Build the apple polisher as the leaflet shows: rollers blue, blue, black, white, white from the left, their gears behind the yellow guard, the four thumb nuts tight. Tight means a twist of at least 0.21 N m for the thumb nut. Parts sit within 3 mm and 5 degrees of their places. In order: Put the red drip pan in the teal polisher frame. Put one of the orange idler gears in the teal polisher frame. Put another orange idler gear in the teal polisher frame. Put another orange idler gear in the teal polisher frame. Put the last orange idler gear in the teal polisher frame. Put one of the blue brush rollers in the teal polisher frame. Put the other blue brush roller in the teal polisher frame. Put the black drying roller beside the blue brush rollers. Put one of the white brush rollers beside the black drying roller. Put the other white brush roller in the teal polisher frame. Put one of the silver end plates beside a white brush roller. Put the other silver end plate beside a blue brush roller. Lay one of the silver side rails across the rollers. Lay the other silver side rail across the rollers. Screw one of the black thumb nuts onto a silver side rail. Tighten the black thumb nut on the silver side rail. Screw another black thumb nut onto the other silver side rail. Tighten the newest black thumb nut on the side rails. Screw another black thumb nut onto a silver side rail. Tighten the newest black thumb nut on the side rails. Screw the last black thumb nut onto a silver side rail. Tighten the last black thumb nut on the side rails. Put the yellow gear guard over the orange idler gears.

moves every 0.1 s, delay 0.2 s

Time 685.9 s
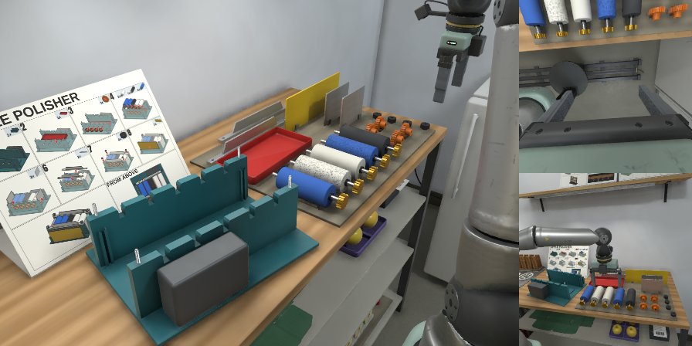C531 R602584472500600500561500579110e584523384

hold
R500498500
R500494500e500494500
R500488500e500487500
R500482500e500481500
R500478500e500479500
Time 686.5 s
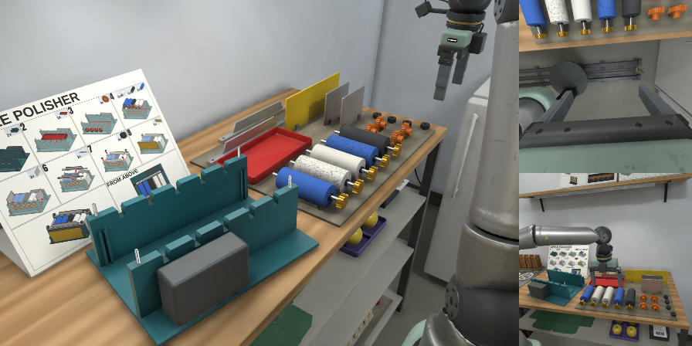C531 R602581472500600500561500579110e584520384

R500473500e500479500
R500476500e500480500
R500479500e500480500
R500481500e500480500
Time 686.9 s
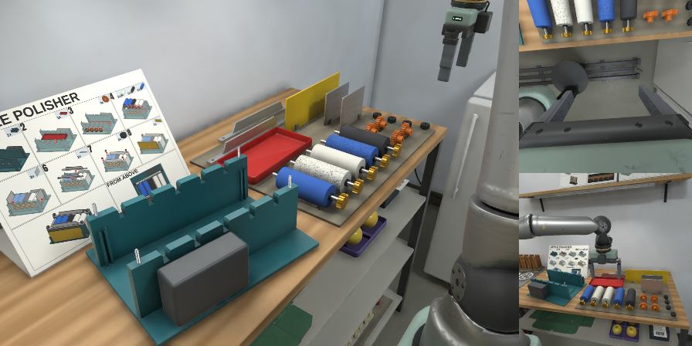C531 R602570472500600500561500579110e584511384

R500481500e500480500
R500481500e500480500
R500480500e500480500
R500479500e500480500
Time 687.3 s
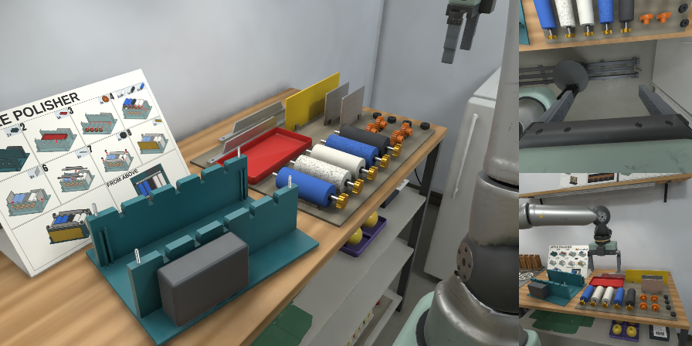C531 R602561472500600500561500579110e584502384

R500480500e500480500
R500481500e500480500
R500480500e500480500
R500480500e500480500
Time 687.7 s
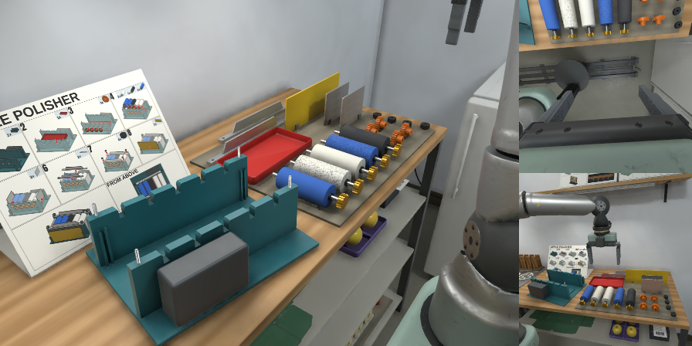C531 R602552472500600500561500579110e584493384

R500481500e500480500
R500481500e500480500
R500483500e500480500
R500489500e500482500
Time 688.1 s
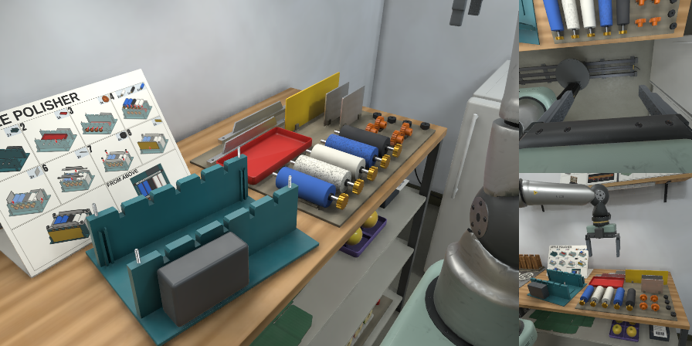C531 R602544472500600500561500579110e584484384

R500495500e500490500
hold
hold
hold
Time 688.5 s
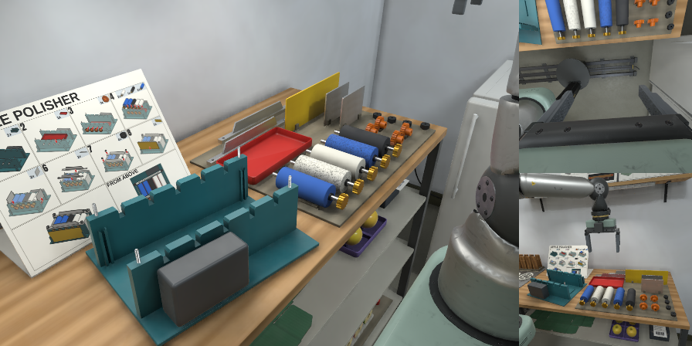C531 R602541472500600500561500579110e584480384

hold
R489498501
R477499503
R465507504
R459517504
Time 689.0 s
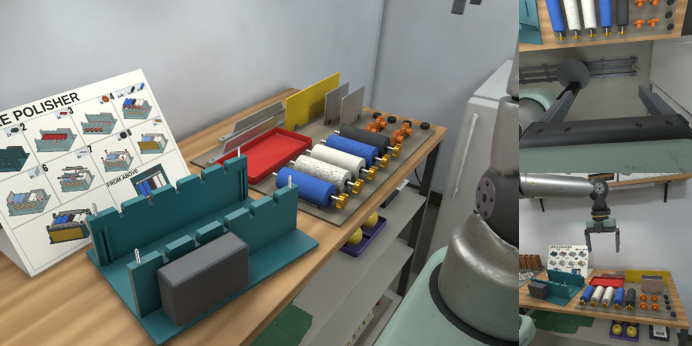C531 R599540473500600500561500579110e583480384

R455523505
R455525505500500500460
R455526505500500500460
R455527505500500500460
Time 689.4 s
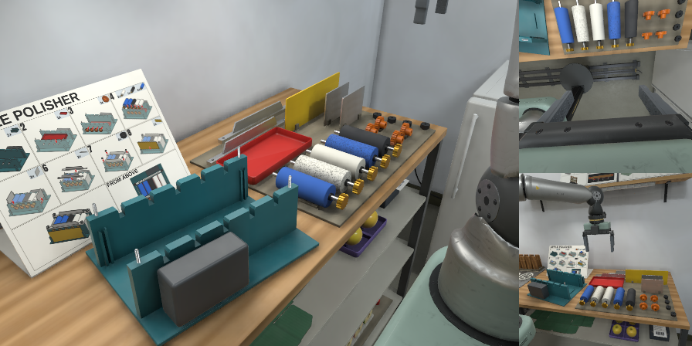C531 R581548474500600500561500579110e579480385

R456527505500500500460
R456527505
R456528505
R456529505
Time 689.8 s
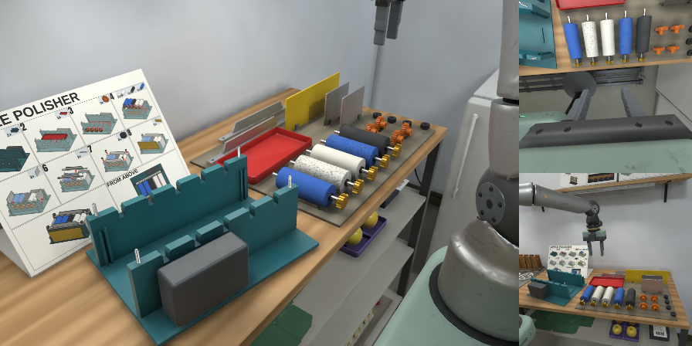C531 R561560476501600500561500579035e574482390

R457528504
R457528504
R457528505
R457528505
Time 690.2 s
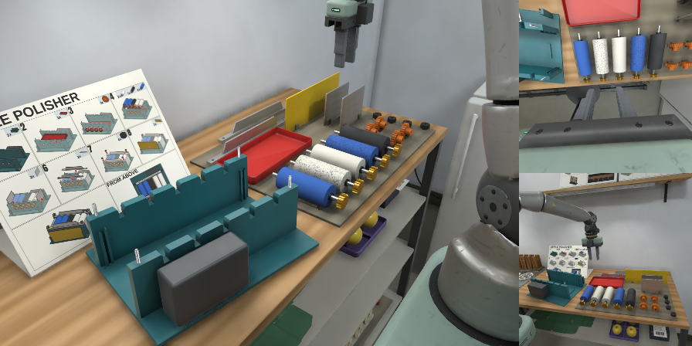C531 R542573478501600500561500579035e566487397

R456528505
R457529505
R457530505
R457530505
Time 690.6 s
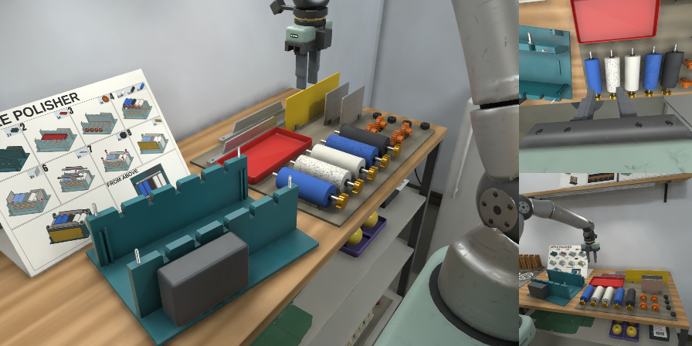C531 R523585480501600500561500579035e557494406

R458530505501501501500
R459530504
R459531504
R459532504
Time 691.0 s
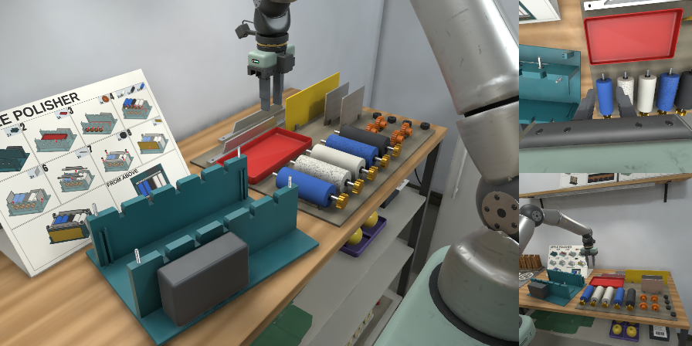C531 R504599482500600500562500579035e546504413

R463533504
R469533503
R481530502
R492524501
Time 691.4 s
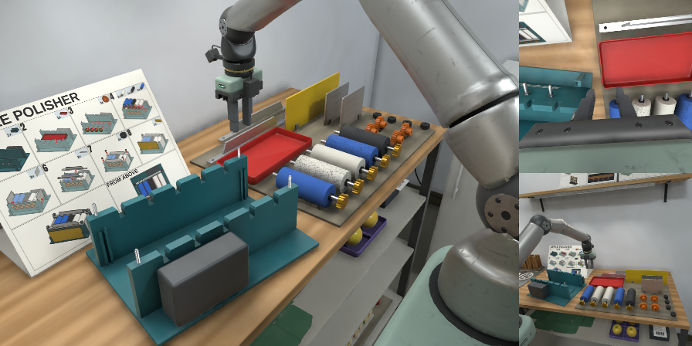C531 R487613484500600500562500579035e535517419

R499513501
hold
R500500500
hold
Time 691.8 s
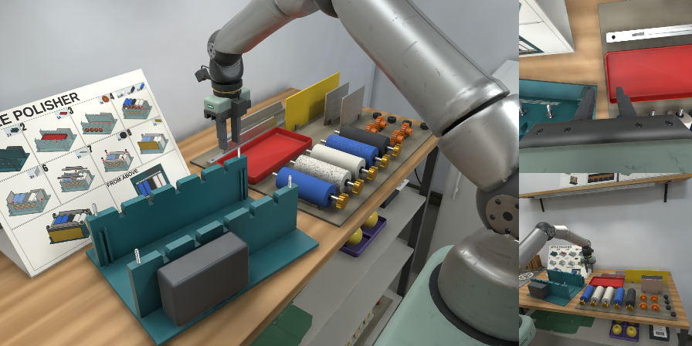C531 R484621484500600500562500579035e533521420

R500502500
R502513500
R504525500
R504533500
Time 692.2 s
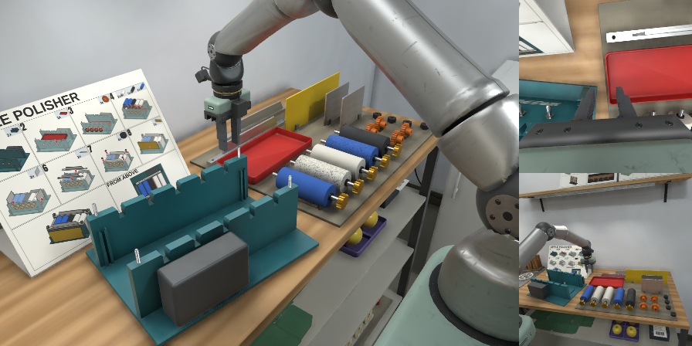C531 R484624484500600500562500579035e532522421

R504534500500499500500
R503530500
R502524500
R500514500
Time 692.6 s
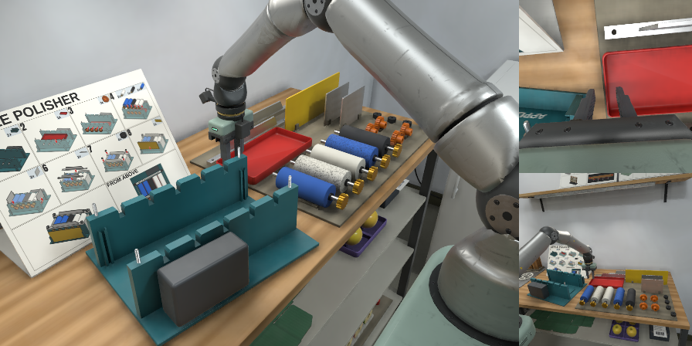C531 R485638484500600500561500579035e531529424

hold
hold
R500499499500500500465
hold
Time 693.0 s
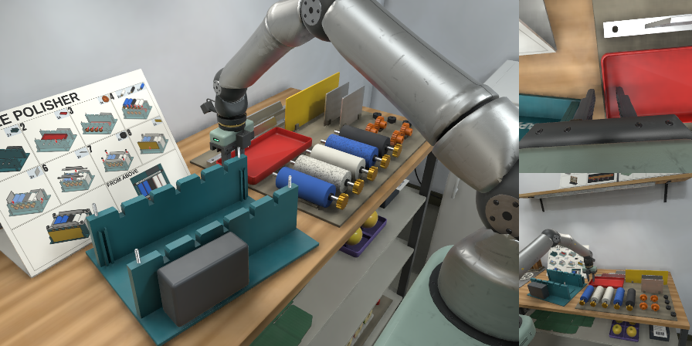C531 R485641484500600500561500579035e530531425

R500500500
hold
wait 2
R500487500
R500472500
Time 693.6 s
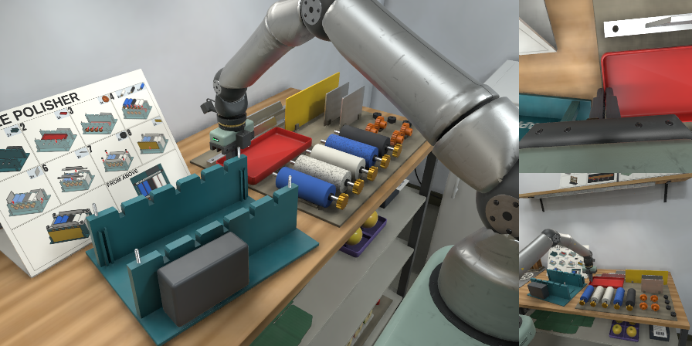C531 R485641484500600500561500579003e530531425

R500457498500501500500
R498450495500502499500
R495446491501502499500
R493447487501502499500
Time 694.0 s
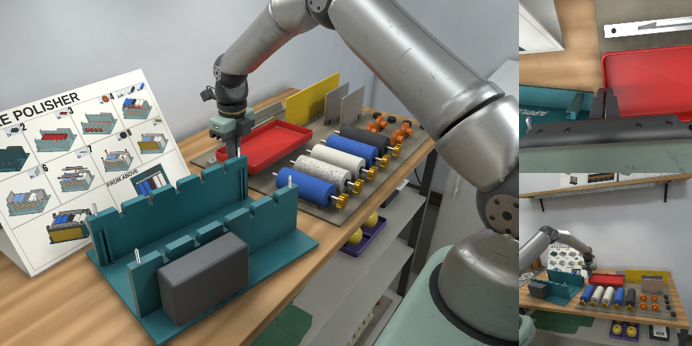C531 R485628484499600499562501578003e533522421

R491452479500502499500
R488458471500502500500
R484468463501502500500
R480478456501503499500
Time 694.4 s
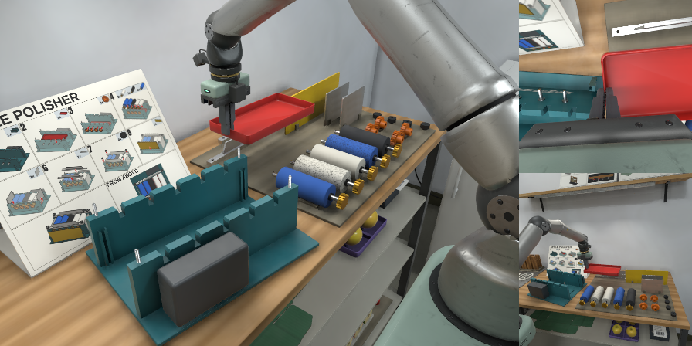C531 R482606476499600499565501576003e535509411

R478489453500503499500
R478496451500503499500
R479500451
R478501450501502500500
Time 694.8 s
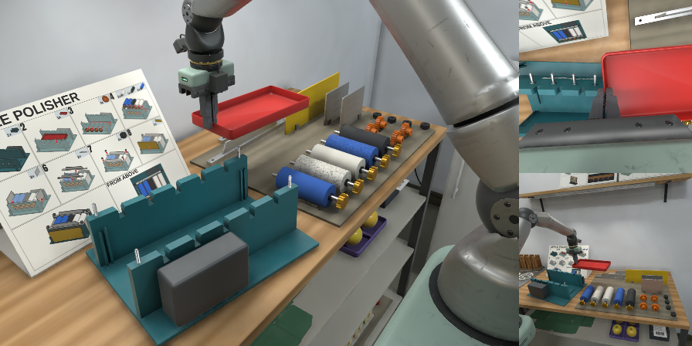C531 R473598456499600499568501573003e533501399

R478502450501503500500
R478501451500503499500
R478501451500503499500
R478501450
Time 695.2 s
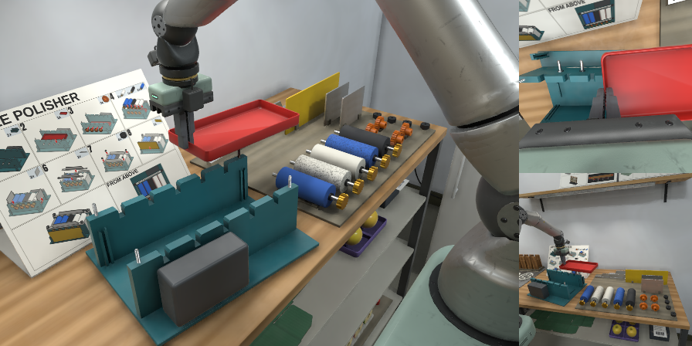C531 R464599434499600500571501570003e530497388

R478503450501502500500
R478505451
R480511454500502499500
R483516460
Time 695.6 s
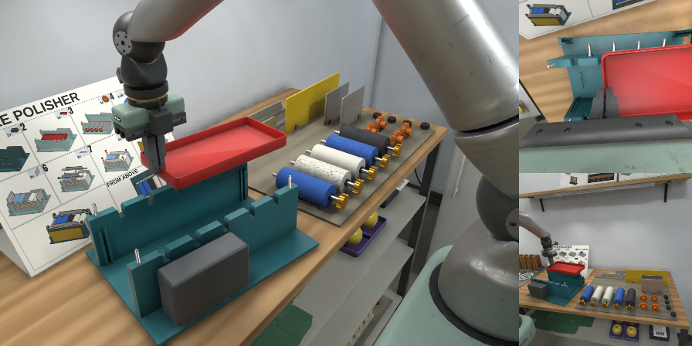C531 R454600412499600500574501567003e526496379

R488520474
R495521488
R499513497
hold
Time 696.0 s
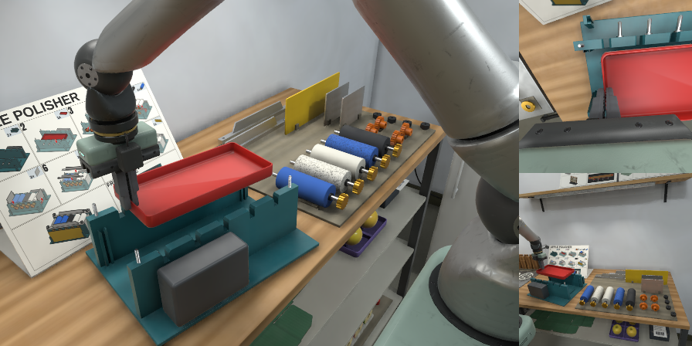C531 R448607398500600500575500566003e520500375

R500499500
hold
R501501500501500499500
R501507500502501498500
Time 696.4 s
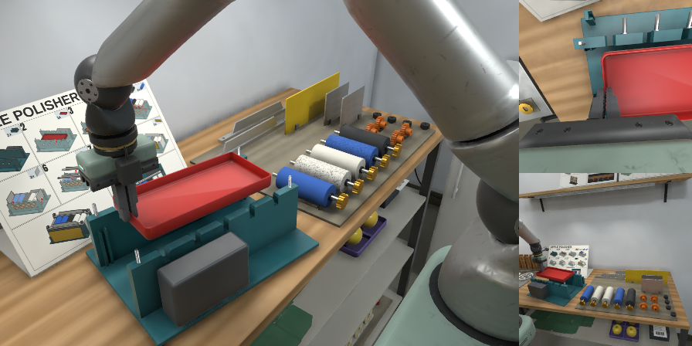C531 R447610397500600499575501566003e519500375

R501514500503501497500
R500522501
R501529501
R501536501
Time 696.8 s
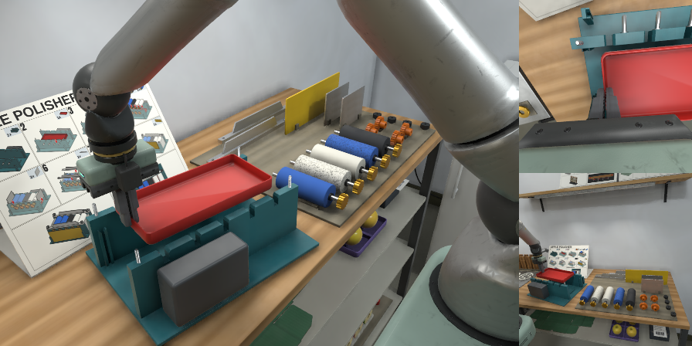C531 R448614397502600502576497565003e516503375

R500539500
R500535500
R501528500
R501519500
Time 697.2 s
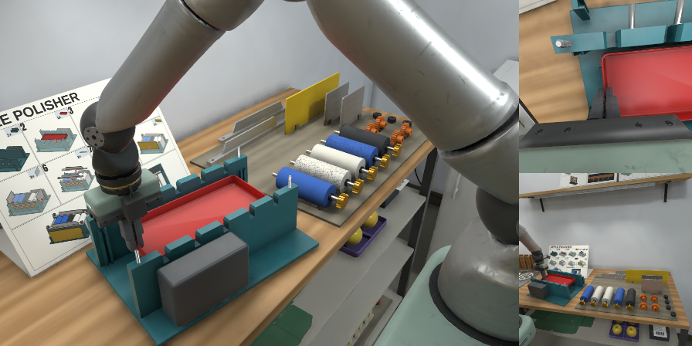C531 R448630397502600502576497565003e509511377

R500513500
R500510500
R500509500
hold
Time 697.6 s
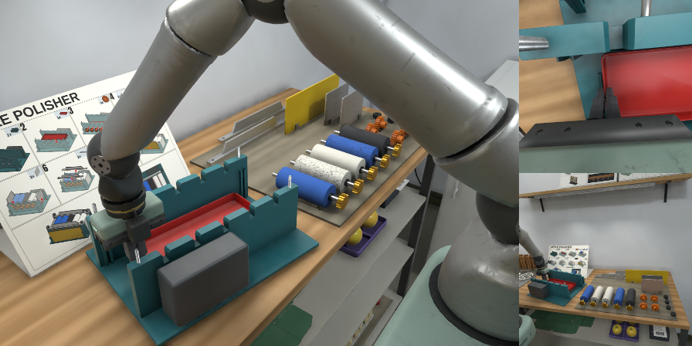C531 R448639397502600502576497565003e507515378

R500501500
hold
hold
R501501500500500500519
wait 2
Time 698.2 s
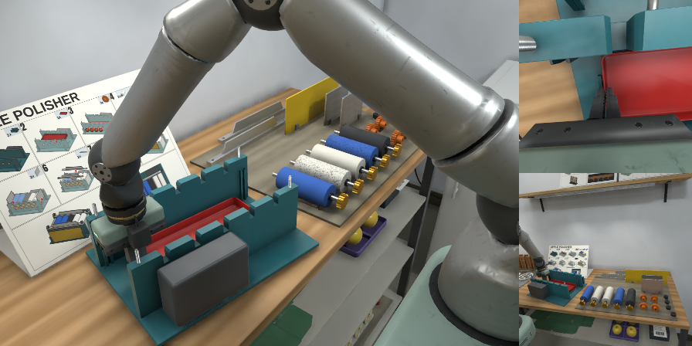C531 R448640397502600502576498565003e506516378

hold
hold
hold
R500488501
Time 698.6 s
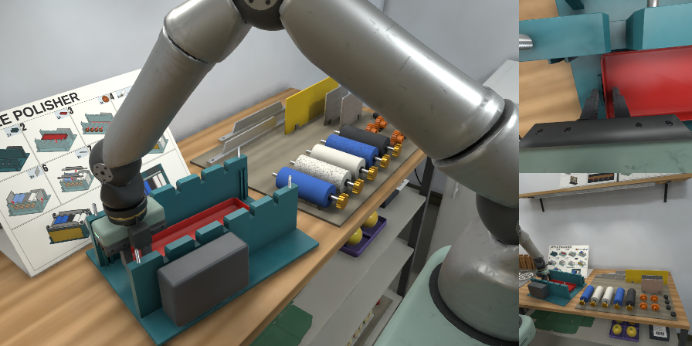C531 R448641397502600502576497565022e506516378

R504476503
R516474513
R530481525500499500500
R537486532
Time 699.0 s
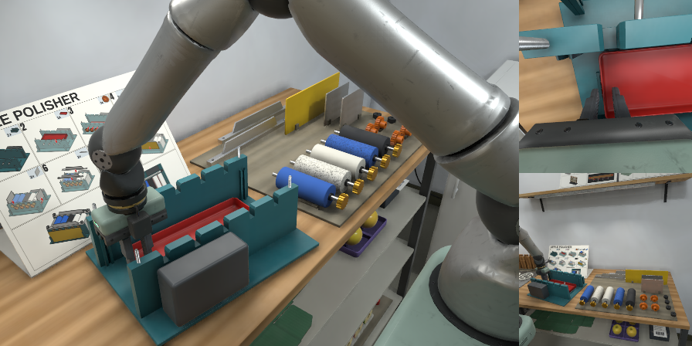C531 R451633400502600502576497565022e511510378

R540489533499499500500
R541492534e527485521
R542493535500499500500e526487520
R541494534500498500500e525489518
